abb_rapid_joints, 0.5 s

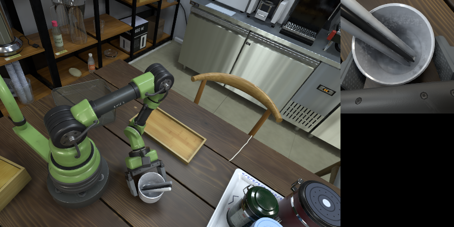R joints 19 70 135 -120 61 16, 116 -185 35, -34 -70 -63, -90 43 0, 94. Camera -156 -316 681, 64 29 -71, 56 -81 18
MoveAbsJ [19.1,70.3,135.0,-120.3,61.3,15.7], vmax, fine, tool0;
g_MoveTo 94.0;

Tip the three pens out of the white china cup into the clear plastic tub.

MoveAbsJ [22.5,70.4,135.1,-123.8,63.1,14.9], vmax, fine, tool0;
g_MoveTo 46.9;
